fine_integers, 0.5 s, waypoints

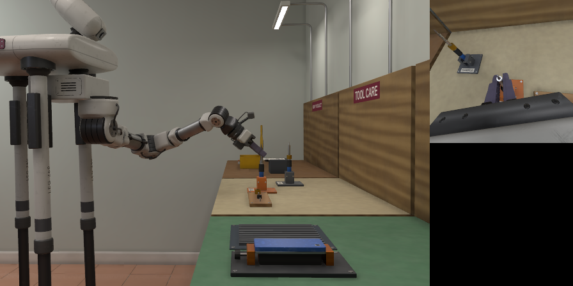R 781 280 149, 72 27 -64, 35 -93 0, 9. Camera 868 -1431 255, -16 99 -4, 99 16 -1
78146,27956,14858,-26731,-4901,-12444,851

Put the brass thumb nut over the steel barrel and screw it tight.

78156,27970,14756,-26743,-4902,-12416,2852
